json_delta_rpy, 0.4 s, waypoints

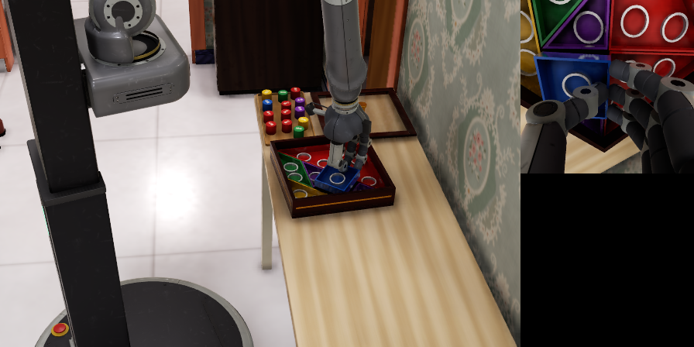R 552 -29 760, 12 8 -99, 82 56 14, 0, tips 0 -10 176, 30 10 178, 0 9 178, -30 10 177. Base. Camera -188 -1288 1814, 30 74 -60, 93 -38 0

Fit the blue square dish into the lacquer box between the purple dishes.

{"arm": {"position": {"x": -0.8, "y": -0.4, "z": -22.5}, "rotation": {"roll": 0.0, "pitch": -0.1, "yaw": 0.0}, "thumb": {"thumb_x": 0.0, "thumb_y": 29.3, "thumb_z": -17.3}, "index": {"index_x": 0.0, "index_y": -14.8, "index_z": -6.4}, "middle": {"middle_x": 0.0, "middle_y": -17.7, "middle_z": -7.9}, "ring": {"ring_x": 0.0, "ring_y": -14.8, "ring_z": -6.7}}, "base": {"forward": 0.8, "left": 0.0, "turn_left": 0.0}}
